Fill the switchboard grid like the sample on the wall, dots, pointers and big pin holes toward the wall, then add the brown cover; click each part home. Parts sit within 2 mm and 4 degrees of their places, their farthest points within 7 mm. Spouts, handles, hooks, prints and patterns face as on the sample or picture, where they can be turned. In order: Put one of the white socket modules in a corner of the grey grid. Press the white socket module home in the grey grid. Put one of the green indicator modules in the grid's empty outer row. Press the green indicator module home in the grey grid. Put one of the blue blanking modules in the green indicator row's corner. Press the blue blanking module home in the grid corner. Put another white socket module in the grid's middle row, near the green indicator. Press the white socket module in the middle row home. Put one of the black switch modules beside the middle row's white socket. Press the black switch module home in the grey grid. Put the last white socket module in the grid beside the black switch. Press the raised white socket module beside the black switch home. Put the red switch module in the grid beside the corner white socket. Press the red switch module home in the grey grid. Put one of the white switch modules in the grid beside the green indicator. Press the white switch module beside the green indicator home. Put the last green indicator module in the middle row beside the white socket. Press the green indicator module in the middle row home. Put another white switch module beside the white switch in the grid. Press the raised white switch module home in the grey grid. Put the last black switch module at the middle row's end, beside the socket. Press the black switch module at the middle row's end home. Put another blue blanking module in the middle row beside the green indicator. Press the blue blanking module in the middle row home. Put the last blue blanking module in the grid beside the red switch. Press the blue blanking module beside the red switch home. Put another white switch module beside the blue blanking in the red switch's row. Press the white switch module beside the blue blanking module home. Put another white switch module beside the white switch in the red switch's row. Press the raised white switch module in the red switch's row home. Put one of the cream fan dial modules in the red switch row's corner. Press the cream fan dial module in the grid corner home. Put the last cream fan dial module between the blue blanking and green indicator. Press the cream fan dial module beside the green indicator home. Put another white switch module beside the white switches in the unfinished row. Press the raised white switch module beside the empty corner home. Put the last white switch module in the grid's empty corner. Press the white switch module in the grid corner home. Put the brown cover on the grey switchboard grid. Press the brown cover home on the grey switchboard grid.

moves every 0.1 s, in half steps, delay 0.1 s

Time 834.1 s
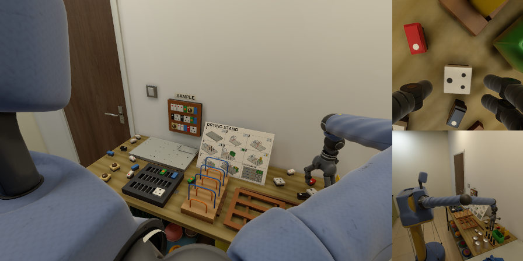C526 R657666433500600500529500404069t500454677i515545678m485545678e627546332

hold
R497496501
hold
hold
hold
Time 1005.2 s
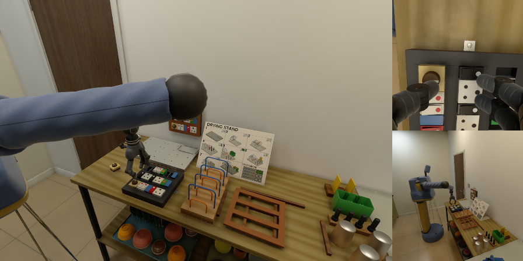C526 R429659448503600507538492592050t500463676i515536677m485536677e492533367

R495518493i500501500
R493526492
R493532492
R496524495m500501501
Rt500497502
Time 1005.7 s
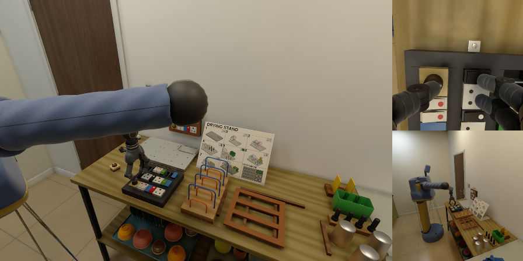C526 R428663446503600507538492592048t500466674i515536677m485536677e492537367

Rt500495503
R497518501t500494504
R497512501t500488504i500505501m500504500
R490486502505496498500t500482504i500509501m500508500
R481458506505490498500t500480503e499472493
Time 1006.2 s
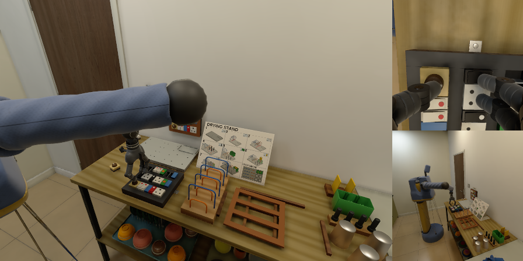C526 R428663446503600506538493592052t500464676i515538678m485539678e492537368

R466446514504478497500i500505500
R454452524499468497500t500500499
R447474534496462498500t500505499
R446484540496462498500t500506499
R446494540498462499500t500504499e476492569
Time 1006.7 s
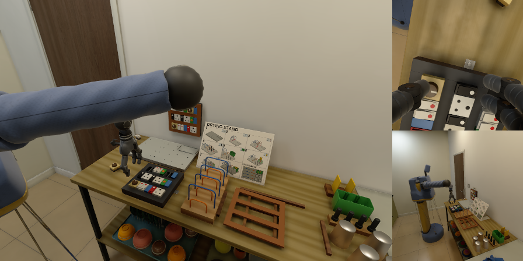C526 R419654452503600506514493599072t500451677i515545678m485545678e489530376

R445498537498462499500
R445500537498460499500
R444500539498460499500
R444504539497462501500e470500568
R444504539497462501500
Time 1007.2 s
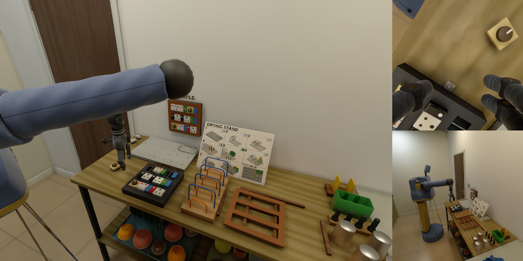C526 R405654462502600505478496598069t500454677i515545678m485545678e482528396

R445504537497462501500
R445506537497462501500
R446508540498462499500
R447510538498462499500
R448516536497462501500e467510555
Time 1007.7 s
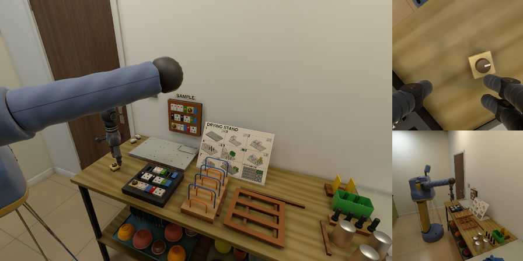C526 R391656472501600502446499584069t500454677i515545678m485545678e473529414

R451524534499462502500e467512551
R462536526499462502500
R474542516499466502500
R487530507500480500500
R493510501500492500500
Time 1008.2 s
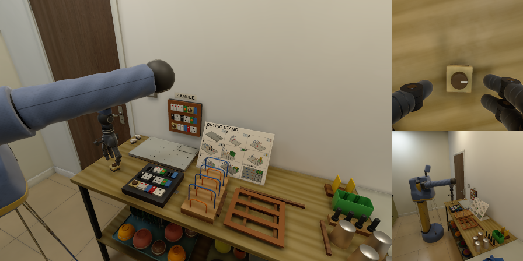C526 R382665479500600500422500563069t500454677i515545678m485545678e465533428

hold
hold
R497516501t500504500i500496500m500496500
R496532503t500505500i500495500m500495500
R495536502t500505500i500495500m500495500
